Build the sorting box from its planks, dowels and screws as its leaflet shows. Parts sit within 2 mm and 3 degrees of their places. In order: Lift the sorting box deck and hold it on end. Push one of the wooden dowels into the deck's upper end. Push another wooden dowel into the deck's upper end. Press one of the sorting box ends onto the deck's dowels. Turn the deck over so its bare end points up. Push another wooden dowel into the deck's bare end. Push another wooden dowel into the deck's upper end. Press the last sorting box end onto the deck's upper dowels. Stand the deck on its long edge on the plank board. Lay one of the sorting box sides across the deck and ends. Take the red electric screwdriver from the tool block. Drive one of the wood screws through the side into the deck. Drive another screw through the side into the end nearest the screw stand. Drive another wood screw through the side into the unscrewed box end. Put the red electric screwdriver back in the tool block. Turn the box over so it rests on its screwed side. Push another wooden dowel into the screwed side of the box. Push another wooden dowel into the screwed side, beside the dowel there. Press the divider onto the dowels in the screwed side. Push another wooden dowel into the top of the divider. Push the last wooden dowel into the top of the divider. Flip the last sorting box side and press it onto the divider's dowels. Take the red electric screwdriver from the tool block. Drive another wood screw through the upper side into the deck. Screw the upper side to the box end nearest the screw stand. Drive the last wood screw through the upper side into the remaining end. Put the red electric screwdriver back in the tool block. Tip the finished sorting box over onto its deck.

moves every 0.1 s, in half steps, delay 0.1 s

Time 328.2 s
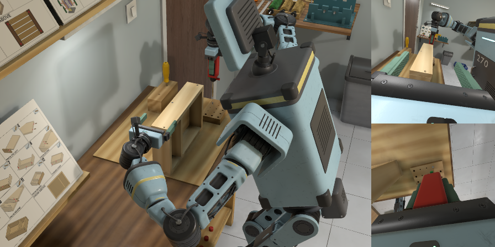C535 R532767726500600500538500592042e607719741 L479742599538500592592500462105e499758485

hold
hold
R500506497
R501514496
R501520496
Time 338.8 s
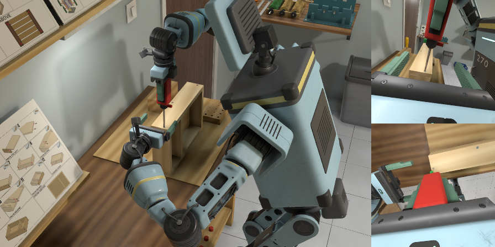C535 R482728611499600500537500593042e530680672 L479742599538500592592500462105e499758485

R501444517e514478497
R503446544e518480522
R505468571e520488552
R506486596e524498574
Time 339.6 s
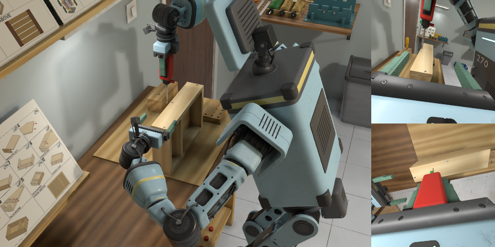C535 R484718641499600500539500592042e539677691 L479742599538500592592500462105e499758485

R511504611e538516571
R511502611e541516565
R513502610e540518559
R511502609e542518555
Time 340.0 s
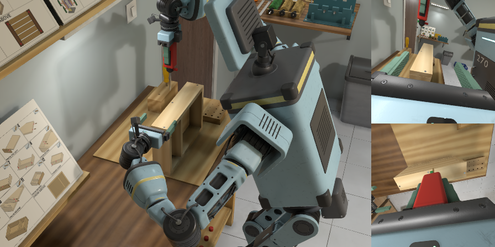C535 R486719665499600500539500592042e547681707 L479742599538500592592500462105e499758484

R511502609e540518548
R511504609e538520544
R510506607e534522540
R502512603e525522532
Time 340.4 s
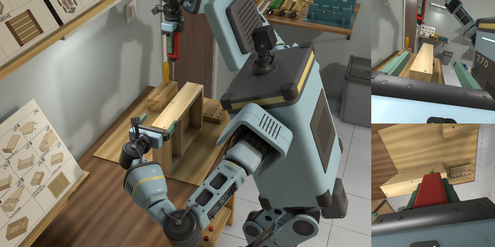C535 R488720688499600500538500592042e556685718 L479742599538500592592500462105e499758485

R494522595e518524525
R486536585e505526518
R477542577
R467558571
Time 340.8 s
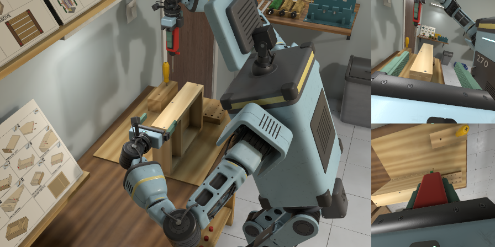C535 R486726709499600500538500592042e560690724 L479742599538500592592500462105e499758485

R460564564500500500500
R454574558
R450578554
R455576546
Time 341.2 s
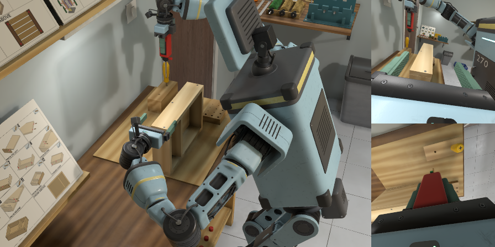C535 R478741722500600500538500592042e555698725 L479742599538500592592500462105e499758485

R462574538501500499500
R473570527
R482566513e483524495
R490554505
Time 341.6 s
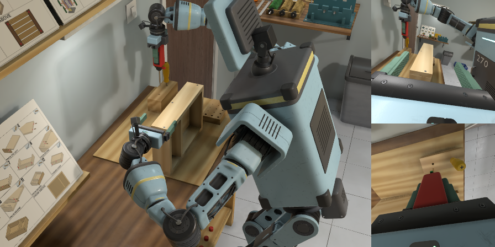C535 R470757730501600500538499592042e547707722 L479742599538500592592500462105e499758485

R497542500
R501540499
R501542499
R500552500
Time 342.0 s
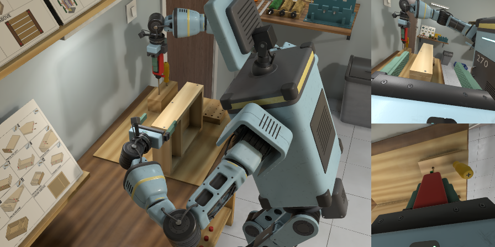C535 R470768730501600500538499592042e547711723 L479742599538500592592500462105e499758485

R500558500
R500576500
R499590501
R496544504
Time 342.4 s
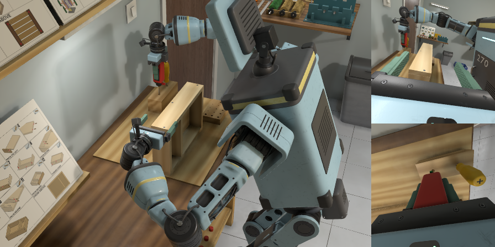C535 R470780730501600501538499592042e546716723 L479742599538500592592500462105e499758484

R499508499500500503500
R501502499
hold
hold
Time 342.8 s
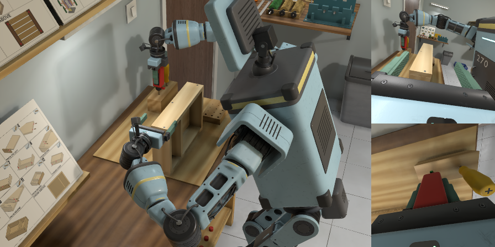C535 R470783730500600500538500592042e546719724 L479742599538500592592500462105e499758485

R500498500
R501500499500500500528
hold
hold
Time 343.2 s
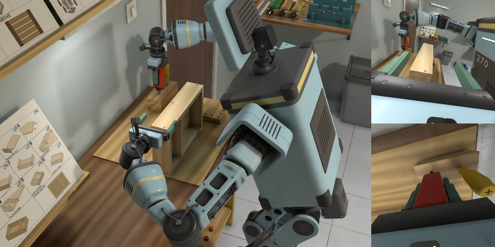C535 R470783730500600500538500592046e546719724 L479742599538500592592500462105e499758485

hold
R500498500
R500478500
R499454499
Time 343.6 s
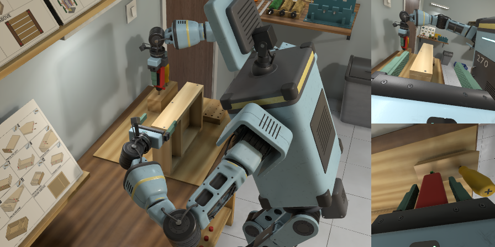C535 R470782730500600500538500592070e547719724 L479742599538500592592500462105e499758485

R499426499
R504408498
R517406499
R535424500
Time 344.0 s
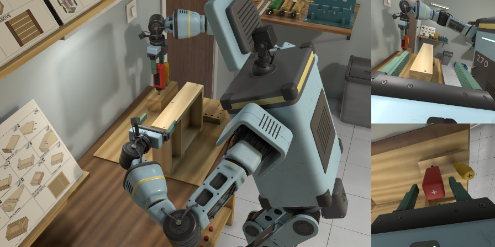C535 R470765730500600500538500592070e547712723 L479742599538500592592500462105e499758485

R564450502e564466534
R589470504
R602482505
R606488503
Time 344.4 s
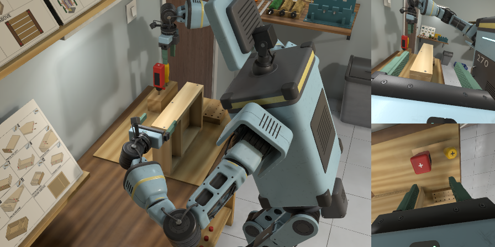C535 R485755731500600500538500592070e560705730 L479742599538500592592500462105e499757485

R606488503
R608488504
R608486504
R603486503e595516515
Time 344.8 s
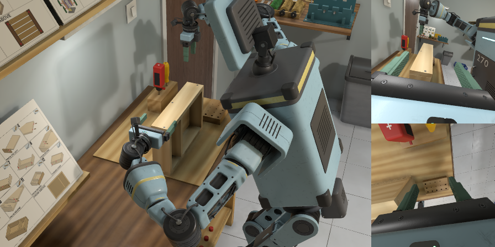C535 R505752732500600500538500592070e582707738 L479742599538500592592500462105e499758485

R585490502e577516508
R561494502e554514504
R530498500
R508500500
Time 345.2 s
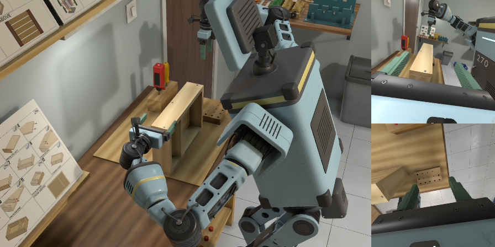C535 R524750732500600500538500592070e599711741 L479742599538500592592500462105e499758485

R500500500
R500500500
hold
B494495499
B484487499
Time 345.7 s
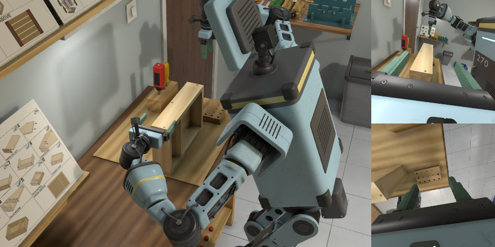C535 R525750732500600500538500592070e600711741 L479742599538500592592500462105e499758485

L506498503500500500500 B475480498
B473478498
B480483498
L496502499 B491492499
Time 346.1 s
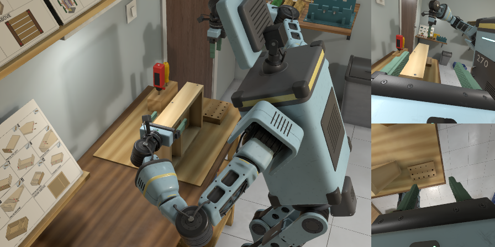C535 R537750736500600500539500592070e612711744 L490742603539500592592500461105e509758488

hold
hold
hold
hold
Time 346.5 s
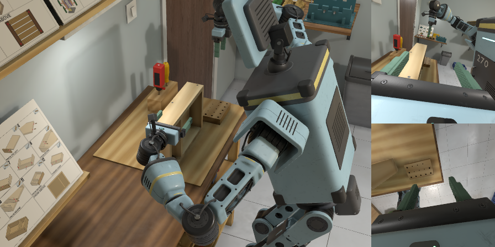C535 R539750737501600500539500592070e615711745 L492742604539500592592500461105e512758490

hold
hold
hold
hold
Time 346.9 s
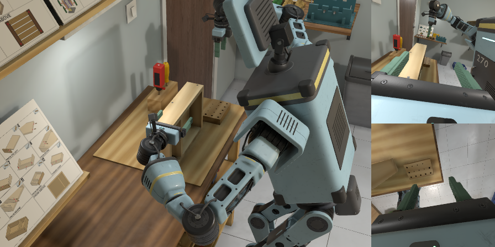C535 R539750737500600500539500592070e615711745 L493742604539500592592500461105e512758490

hold
L501506499495504512500
L503512497491508524500
L505518494486512539500
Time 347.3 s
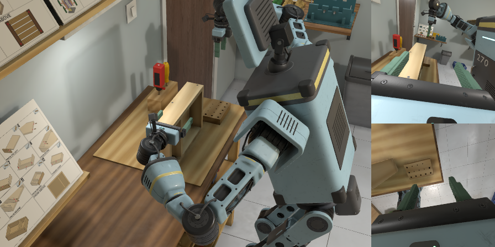C535 R540750737500600500539500592070e615711745 L493742604540502592592502460105e511757490

L507524493479516549460
L507526490475516556460
L505528491477516557460
L504526490477518557460
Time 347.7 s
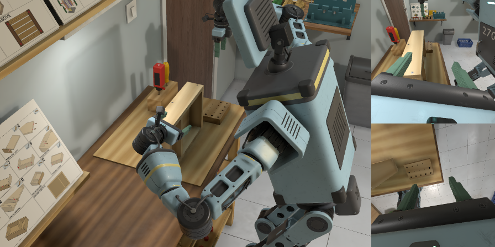C535 R540750737500600500539500592070e615711745 L494747602544529585582526449085e507753491

L502526489477518557500
L501524490478518556500
L503524491477518555500
L503526497475518556500
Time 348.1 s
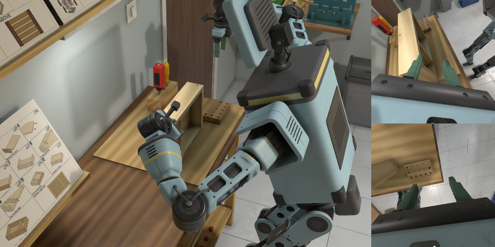C535 R539750737500600500539500592070e615711745 L495753600535560572558547433045e503748494

L503528506477516557500
L505530518478518556500
L508530529478518556500
L510532542477518557500
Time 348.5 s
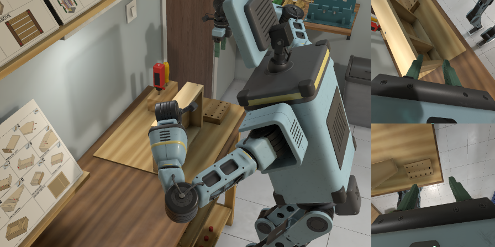C535 R540750737500600500539500592070e615711745 L496759601513582556527552419045e497746501

L512534549478516556500
L513534553478516556500
L513532556477518557500
L513530556477518557500e469488619
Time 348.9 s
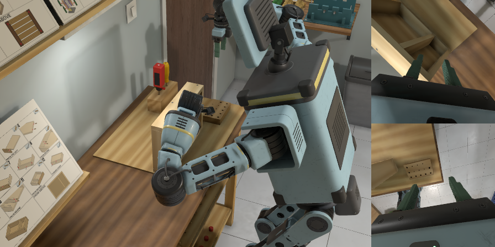C535 R539750737500600500539500592070e615711745 L498766611483589541496541409045e488747520

L515528555478516556500e473460617
L515528555480516557500e481432621
L513526553479516555500e491422625
L512520543482514543500e501432608
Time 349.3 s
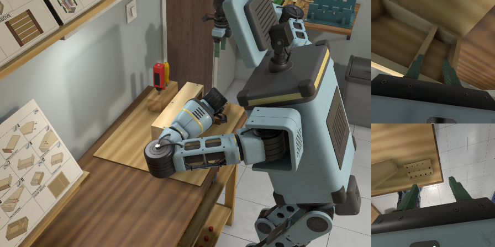C535 R540750737501600500539500592070e615711745 L501773624450581531471518406045e482739546

L508516529487510529500e509452579
L503508514494506516500e506474538
Le502490510
hold
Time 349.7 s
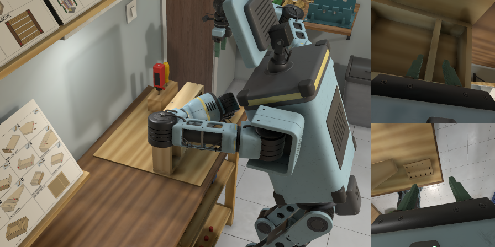C535 R540750737500600500539500592070e615711745 L502776631434570528461500408045e483728564

hold
L493502505
L485504508e498482496
L474506511e498470493
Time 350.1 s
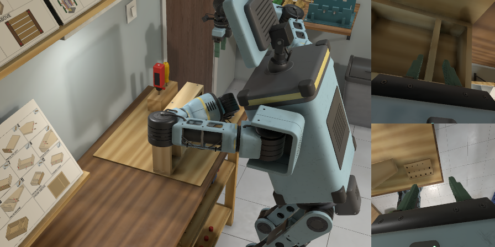C535 R539750737500600500539500592070e615711745 L502776631434570528461500408045e483727564

L465506514e498478490
L464508516
L464508516
L471504514
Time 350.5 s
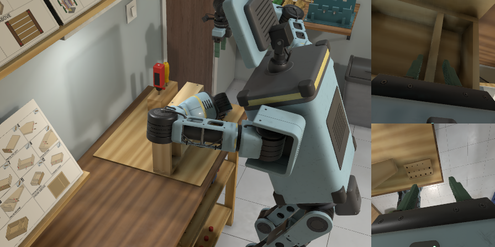C535 R540750737501600500539500592070e615711745 L495778634434570528461500408045e482723562

L481504509
L490502505500498500500
L497502500500498500460
L500500500500500500460
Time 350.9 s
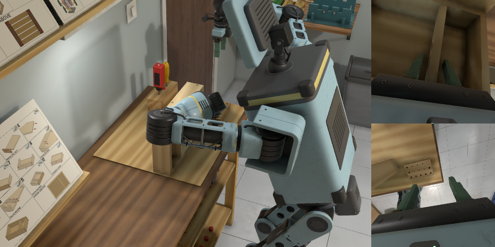C535 R540750737500600500539500592070e615711745 L490779636434570527462500408045e482723561

L500500500500500500460
hold
hold
hold
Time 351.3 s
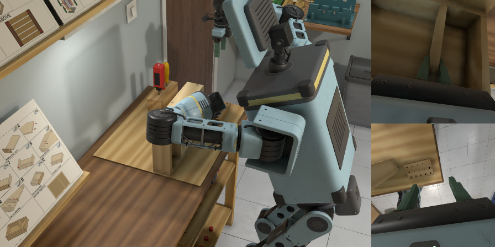C535 R540750737500600500539500592070e615711745 L490779636434570527462500408018e482723561

L497500500499500499500
L489496503497500492500
L475494509492500482500
L460494517486500471500
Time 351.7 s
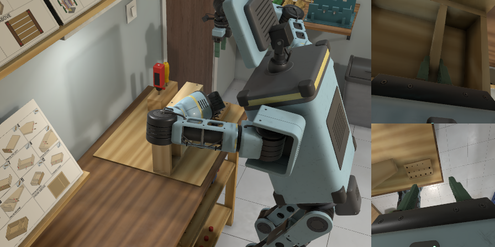C535 R540750737500600500539500592070e615711745 L490779636436572527462500408018e482723560

L448496520483500462500
L444500522483498460500
L441506522483498462500
L441512522486498468500
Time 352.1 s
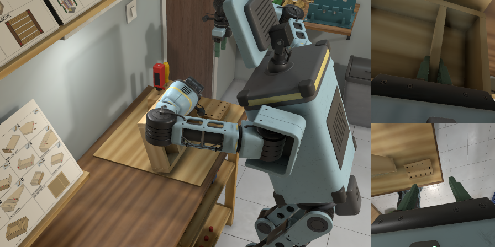C535 R540750737500600500539500592070e615711745 L480777640458589518461500408018e482721557

L440520523491500478500
L437528524
L437536524500500503500
L440544523503500508500
